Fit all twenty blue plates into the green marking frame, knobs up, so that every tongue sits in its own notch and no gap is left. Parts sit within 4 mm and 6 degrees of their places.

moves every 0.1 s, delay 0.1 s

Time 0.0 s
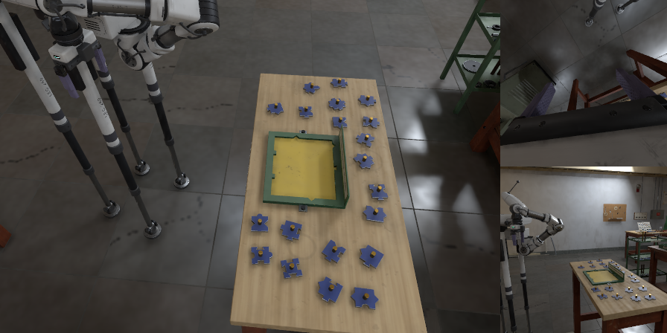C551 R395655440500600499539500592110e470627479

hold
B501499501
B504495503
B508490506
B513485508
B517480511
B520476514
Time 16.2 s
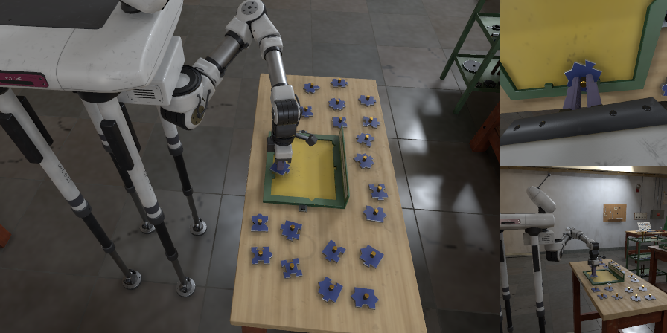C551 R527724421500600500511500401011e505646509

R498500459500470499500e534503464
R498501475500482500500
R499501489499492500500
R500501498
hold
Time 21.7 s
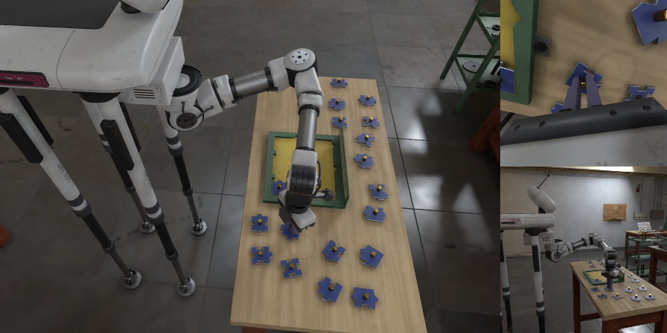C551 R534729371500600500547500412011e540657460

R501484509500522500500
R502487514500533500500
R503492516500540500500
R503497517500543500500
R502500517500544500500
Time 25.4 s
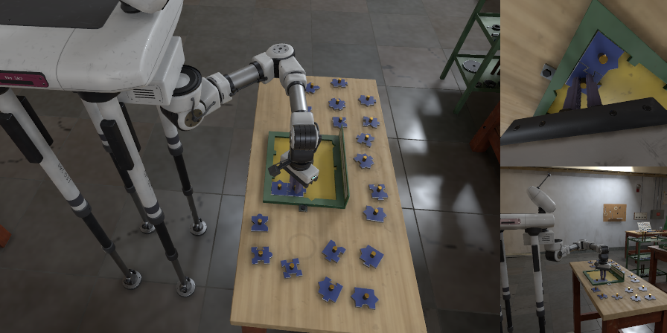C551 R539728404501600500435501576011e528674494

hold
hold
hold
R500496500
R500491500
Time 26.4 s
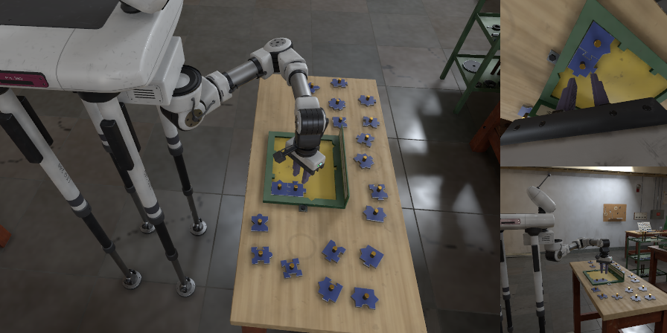C551 R543714408501600500435501576026e527669495

R544490536e482482518
R547497538e486493515
R547500539e491503511
R547501539e494505508
R547501539e497503504
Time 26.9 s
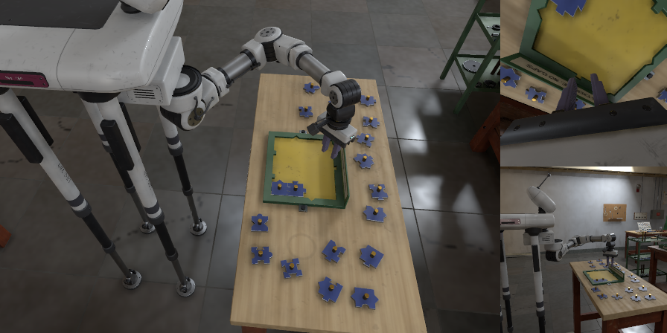C551 R567710428500600500435500576026e519665503

R548501539
R548501539
R547506538
R547514537
R542523533
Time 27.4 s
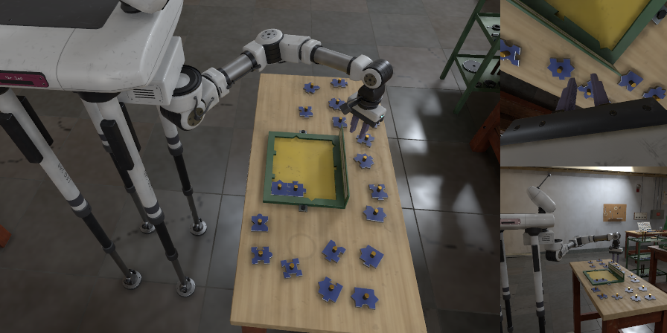C551 R592712450500600500435500576026e520667503

R533528526
R520525516
R509517506
R503509501
R501504499
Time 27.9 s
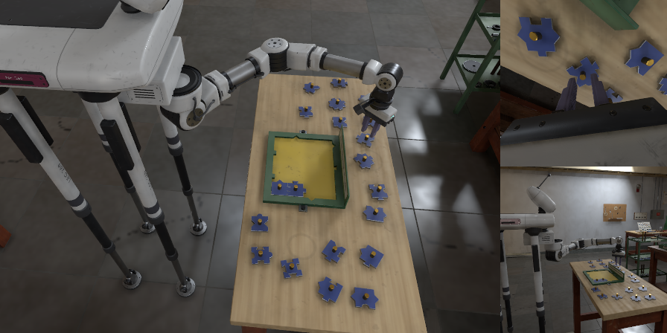C551 R604723460500600500435500576026e524672499

hold
hold
hold
R500507500
R500513500
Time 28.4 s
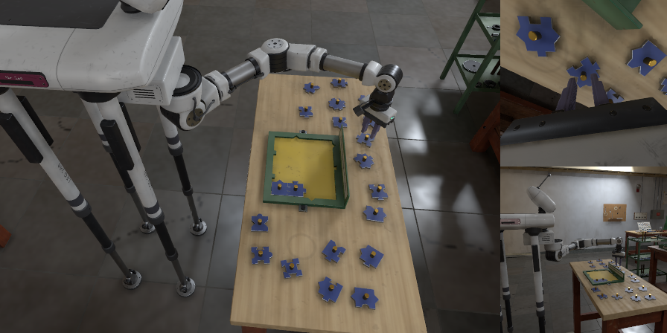C551 R605724460500600500435500576026e524673499

R500514500
R500511500500500500474
R500506500
R500502500
hold
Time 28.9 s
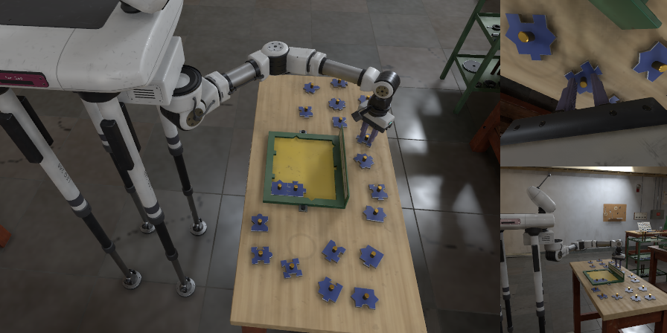C551 R605729460500600500435500576019e524676499

hold
hold
R500499500
R500494500
R499486500
R496473498500501500500
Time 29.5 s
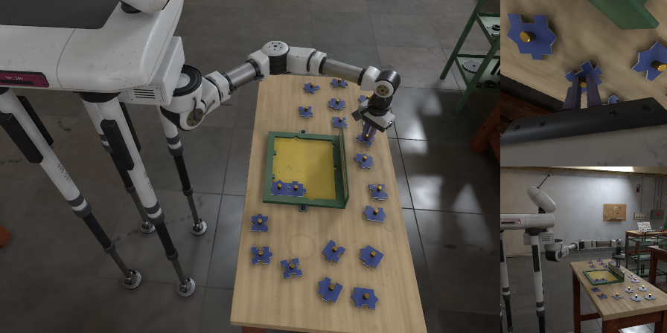C551 R605728460500600500435500576011e524675499

R490463495500504500500
R476458487500510500500
R461460480500516500500
R451467475500520500500
R447476472500522501500e481479514
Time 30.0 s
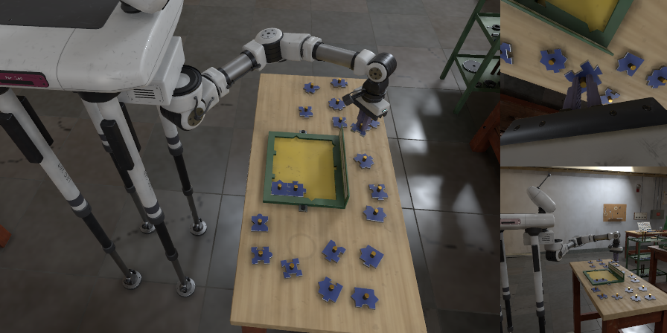C551 R592708453501600500449501586011e520666503

R445487471500523501500e482480512
R444496471500523501500e487493510
R444500471500523501500e491500508
R445503471500523501500
R445511471500523501500
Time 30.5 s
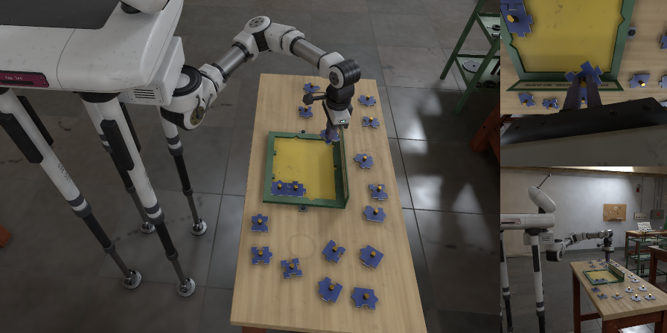C551 R562704437501600501490499599011e511660509

R445520471500523501500
R445527471499523501500
R447530472499522501500
R456531476500518501500
R468530482500514501500
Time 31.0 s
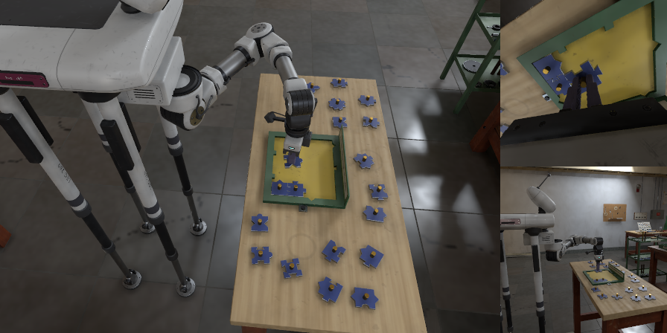C551 R534716422501600500531499595011e513665509

R482522490499508501500
R493512496
hold
R500501500
hold
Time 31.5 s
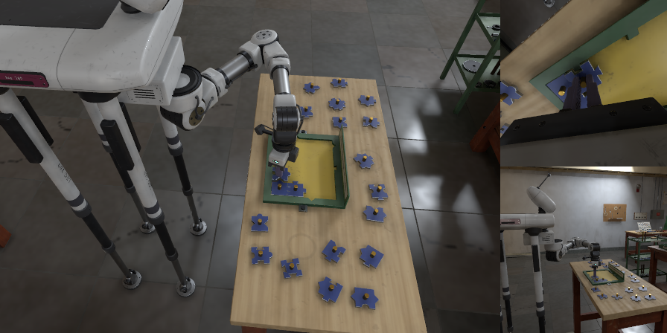C551 R528725418501600500540500592011e516670507

hold
R500501500
R500503500
R500505500500501500500
R501506500
R501505500
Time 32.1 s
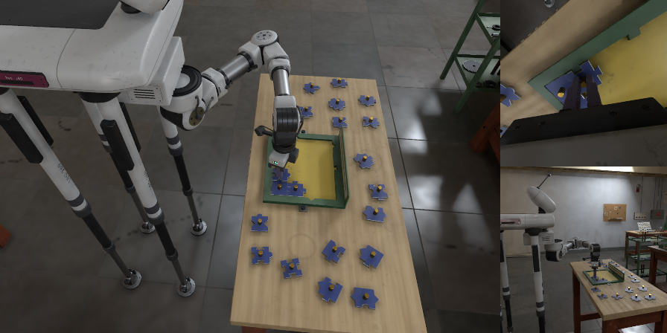C551 R528726418500600500541500591011e516671507

R500504500
hold
R500501500
hold
hold
R500500500
hold
hold
hold
R500500500500500500515
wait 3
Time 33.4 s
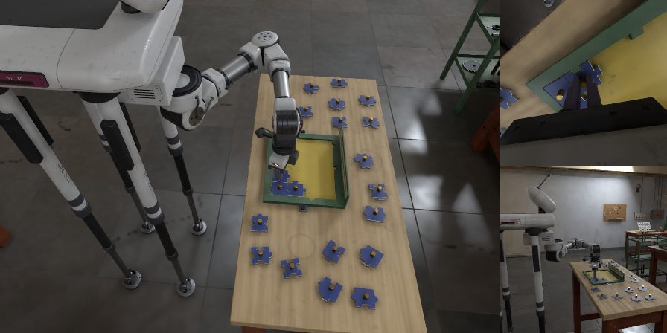C551 R528728418501600500541500591011e516671507

hold
hold
R500498500
R500493500
R502484500
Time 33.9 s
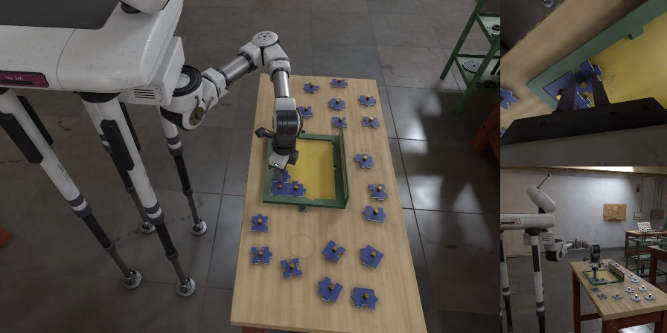C551 R528728418501600500541500591026e516671507

R506471499500499500500
R517463497500497500500
R534465494500494500500
R549474491500491500500
R558487489500490500500
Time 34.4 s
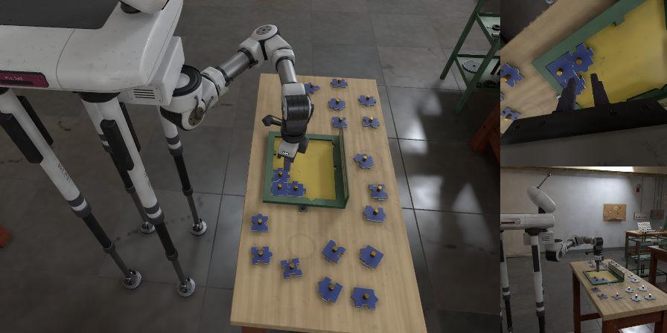C551 R536712417501600500536500593026e518664504

R561496489501490500500
R562500489501490499500
R563501489500489499500
R563502489500489499500
R563506489500489499500
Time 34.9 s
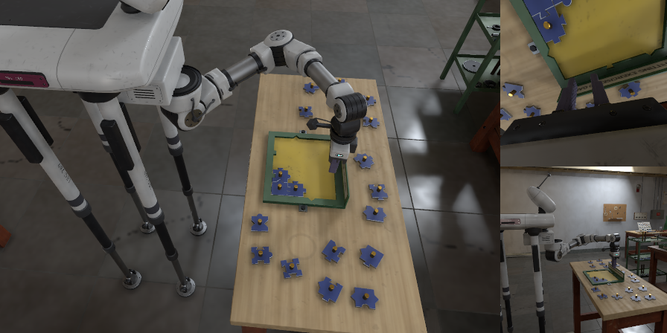C551 R568709411500600500518500598026e528662490

R563515489500490499500
R558524490500490499500
R547530492500492499500
R533529494500495498500
R517521497500497498500
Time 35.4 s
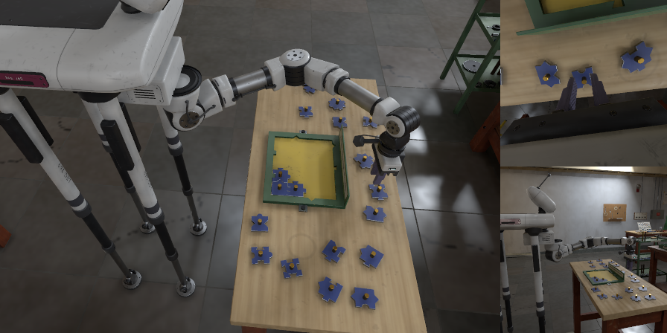C551 R599718406499600500499500600026e538667471

R506512499
R501506500
R500502500
hold
hold
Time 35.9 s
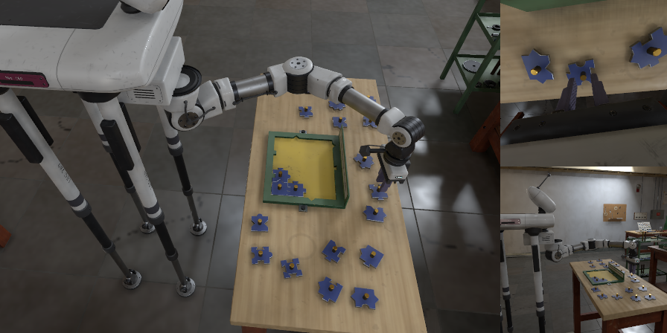C551 R604724405500600500497500600026e540670469

R500507500
R500513500
R500514500
R500511500500500500474
R500506500
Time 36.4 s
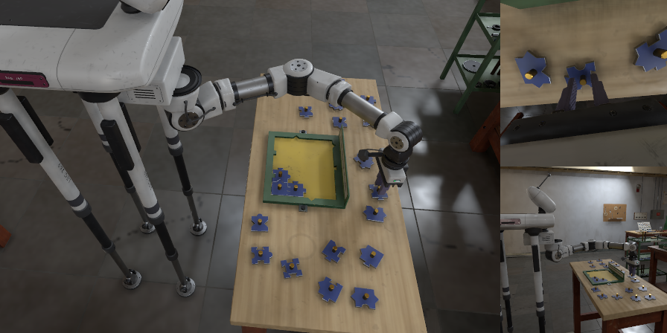C551 R604728405500600500497500600026e540672469

R500502500
hold
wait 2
R499499500
R498494500500499500500
R496486501500495500500
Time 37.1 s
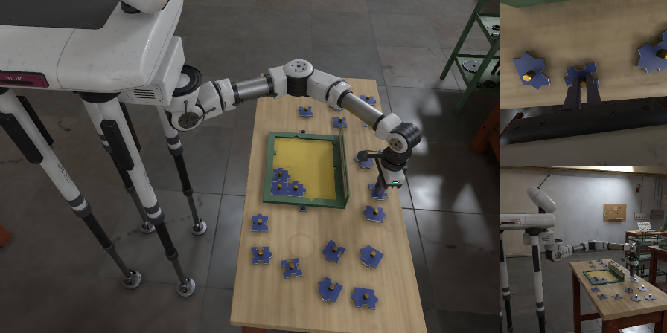C551 R604729405501600500497500600011e540672469

R489473502500485500500
R482463504500474500500
R475458505500465501500
R470461506500460501500
R468471506500458500500
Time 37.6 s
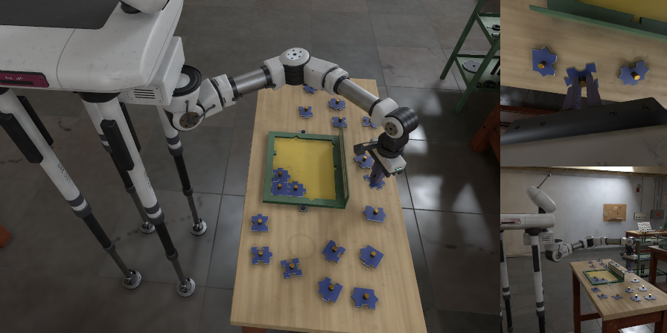C551 R596714407501600500461500592011e537664474

R468482506500457500500
R469492506499457501500
R469498506499457501500
R469500506500457501500
R468499507500457501500
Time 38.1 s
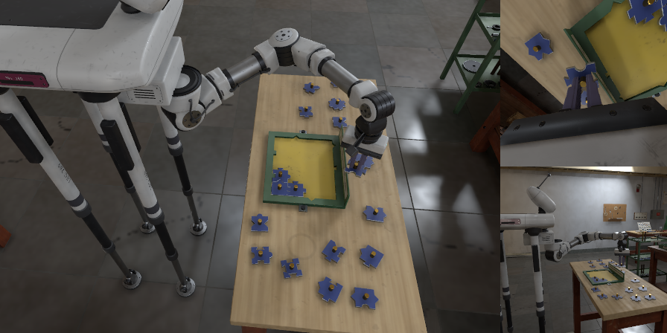C551 R579706410501600500407501536011e530655485

R469499507500457500500
R469499506500457500500
R469500506500457501500e489499515
R469501506499457501500e490504516
R469506506499457500500e487498515
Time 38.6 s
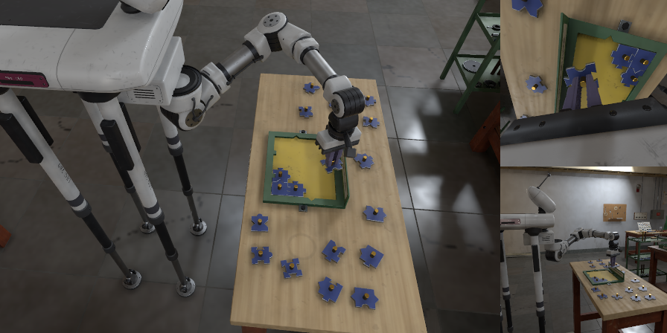C551 R562705413501600501410501457011e522649493

R469512506500457500500e490505514
R469521506500457501500e492509514
R471529506500459501500e492504511
R475531505500466500500e493501508
R481529504500475500500
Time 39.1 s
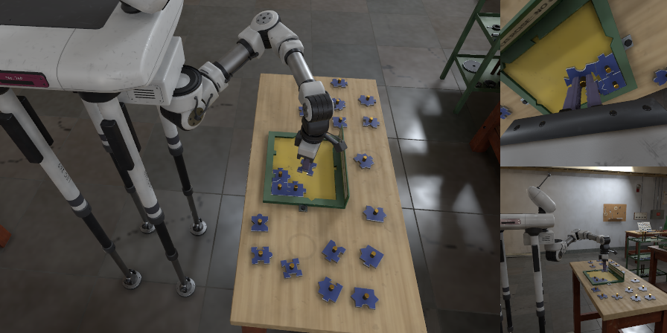C551 R545715416501600500468500405011e516651501

R490521502500486500500
R497512500500495500500
R499504500
hold
hold
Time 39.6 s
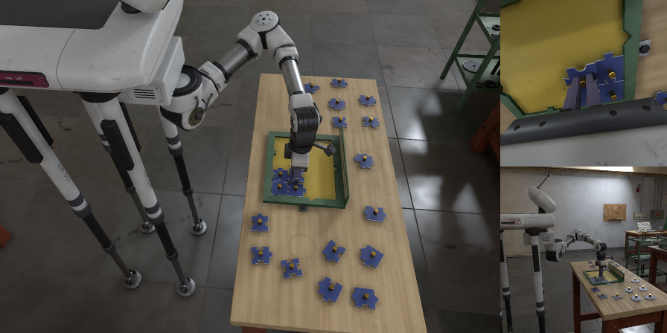C551 R540725417501600500491500400011e516652502

hold
R501501500
R501503500
R500504500500499500500
R500504500
R500504500
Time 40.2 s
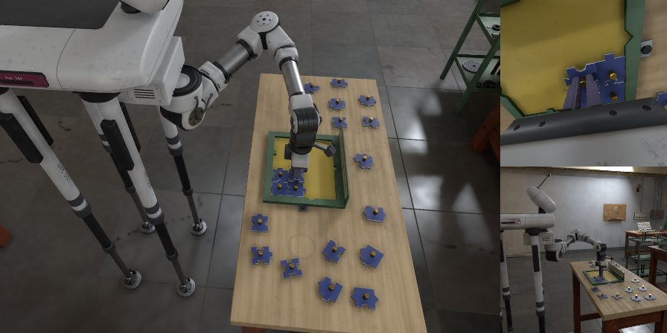C551 R540726417501600500492500400011e516652502

R500506500
hold
hold
hold
R499501500
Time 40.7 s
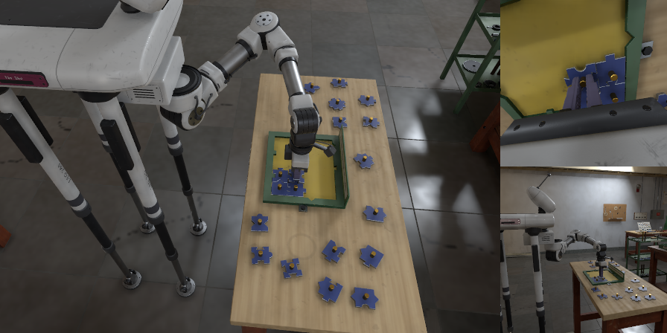C551 R540726417501600499492499400011e516653503

R499497500
R499495500
R499494500
hold
hold
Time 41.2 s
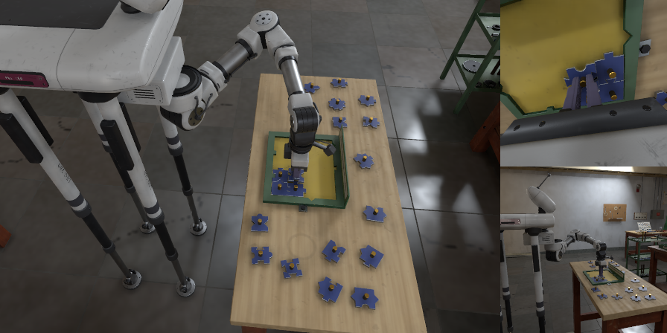C551 R540725417501600500492500400011e515652502

hold
R500502500
R500504500
R500505500
R500505500
R500505500
